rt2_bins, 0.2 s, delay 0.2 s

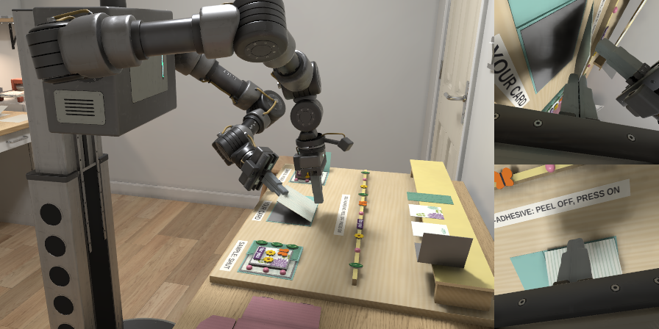R 556 -10 65, 18 -1 -98, -6 -100 0, 0. L 465 -2 69, 73 -55 -41, 47 -3 88, 0. Base. Camera 603 -1050 474, -20 93 -30, 98 21 0

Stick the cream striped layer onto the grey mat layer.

0 128 128 120 128 128 128 254 126 129 119 128 128 128 255 128 128 128
